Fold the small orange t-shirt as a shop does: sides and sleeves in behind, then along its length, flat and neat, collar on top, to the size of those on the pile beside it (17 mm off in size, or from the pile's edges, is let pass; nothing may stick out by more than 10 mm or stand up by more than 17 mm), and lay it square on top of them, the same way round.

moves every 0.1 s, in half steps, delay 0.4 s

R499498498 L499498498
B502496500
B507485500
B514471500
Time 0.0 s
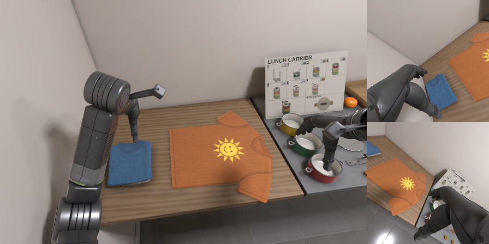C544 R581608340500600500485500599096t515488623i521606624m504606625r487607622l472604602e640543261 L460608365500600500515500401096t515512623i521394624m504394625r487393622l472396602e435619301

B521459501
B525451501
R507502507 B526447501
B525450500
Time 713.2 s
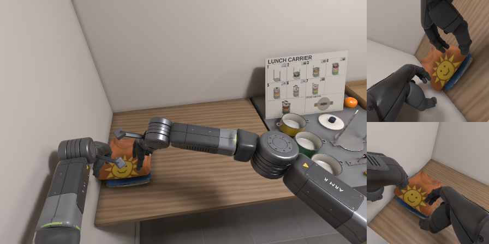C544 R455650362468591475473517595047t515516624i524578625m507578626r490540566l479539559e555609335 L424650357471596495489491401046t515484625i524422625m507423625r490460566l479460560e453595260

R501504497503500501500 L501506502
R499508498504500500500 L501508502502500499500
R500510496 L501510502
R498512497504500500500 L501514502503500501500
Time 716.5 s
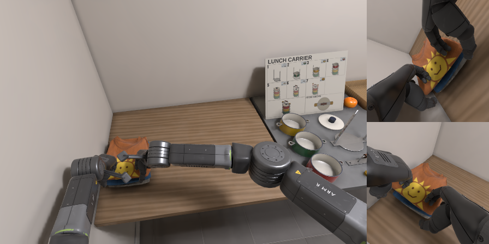C544 R453668362470593481473511596046t515516624i524578625m506577625r490540566l479539559e554619334 L423669358472596498489495401046t515484625i524422625m507423625r490460566l479460560e451605261

Re501494502 L507498496
R506498499 L507496496
R506496499 L507498496
hold
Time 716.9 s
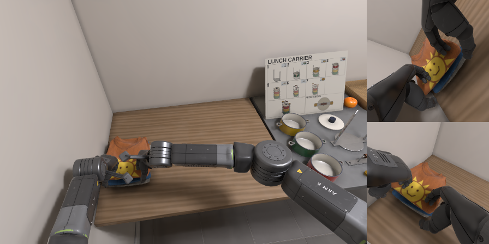C544 R455668362470593481473511596046t515516624i524578625m506577625r490540566l479539559e556619335 L425669358472596498489495401046t515484625i524422625m507423625r490460566l479460560e451604261

Rm501500500
hold
hold
hold
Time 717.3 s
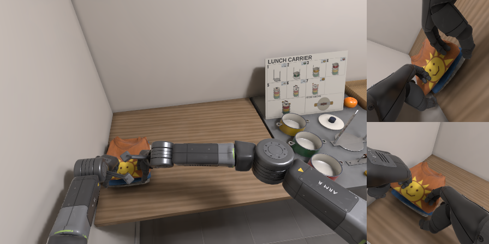C544 R456668362470593481473511596047t515516624i524578625m506577626r490540566l479539559e557618336 L426669357472596498489495401046t515484625i524422625m507423625r490460566l479460560e450603260

R502500499m499500500 L503498498
L503500498
R503502498 L503502498
R503502498 L502504499
R503504498
R502504499 L503502498
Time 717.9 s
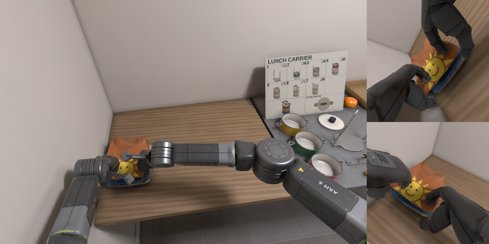C544 R456668362470593481473511596046t515516624i524578625m507577626r490540566l479539559e557618336 L426669357472596498489495401046t515484625i524422625m507423625r490460566l479460560e450603260

L503502498
R503502498 L503504498
R503502498
R503504498 L503502498
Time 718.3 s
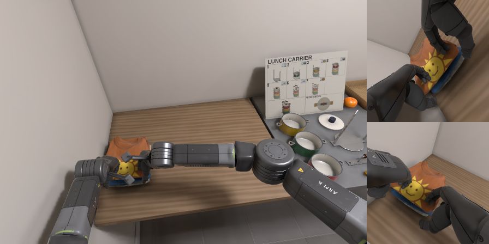C544 R456669362470593481473511596047t515516624i524578625m506577625r490540566l479539559e557618336 L426670357472596498489495401046t515484625i524422625m507423625r490460566l479460560e450604260

L502500499
Rm501500500
Li500501500
hold
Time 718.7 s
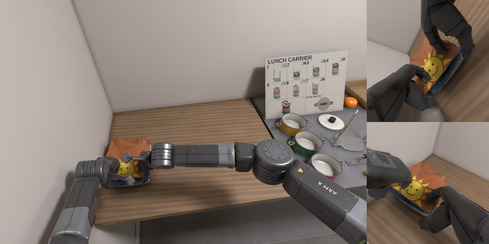C544 R456670362470593481473511596047t515516624i524578625m506577625r490540566l479539559e557619336 L426671357472596498489495401046t515484625i524422625m507423625r490460566l479460560e450604260

hold
Rm499501500
R502498499
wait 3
Li500499500
hold
Rm499500500
hold
R504498500 L503498498
L505498497
R507498500 L507498496
R508498497m500499501 L507496496
